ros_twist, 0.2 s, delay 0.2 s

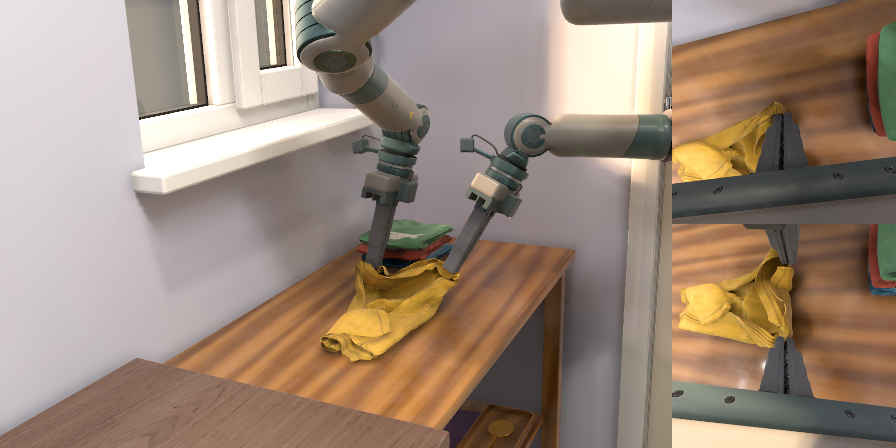R 361 -167 845, 42 30 -86, 0 -94 -33, 3. L 509 -152 841, 20 17 -97, 0 -99 -17, 2. Base. Camera -99 1024 1285, 48 -83 -27, -87 -49 -5

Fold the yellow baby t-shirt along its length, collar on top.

right_twist: {linear: {x: 0.001, y: -0.012, z: -0.049}, angular: {x: 0.00, y: 0.00, z: 0.00}}
right_gripper: {position: 0.000}
left_twist: {linear: {x: -0.001, y: -0.010, z: -0.045}, angular: {x: 0.02, y: -0.01, z: -0.02}}
left_gripper: {position: 0.000}
cmd_vel: {linear: {x: 0.000, y: 0.000}, angular: {z: 0.00}}
